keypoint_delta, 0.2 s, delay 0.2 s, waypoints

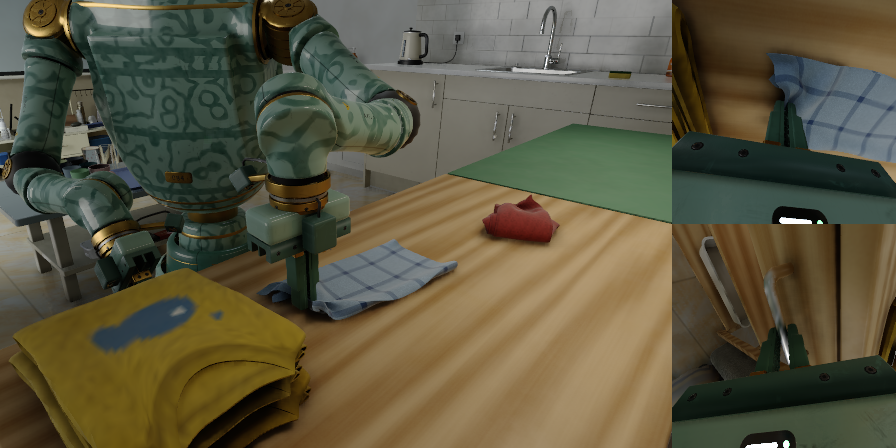R -247 379 540, 52 70 -49, 51 -71 -48, 12. L -35 286 464, 3 100 3, 76 -4 65, 3. Base. Camera 1083, 0 38 92, 100 -1 0

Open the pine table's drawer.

R500501501506492494494509505 L502488502497500497503500503 B500500499
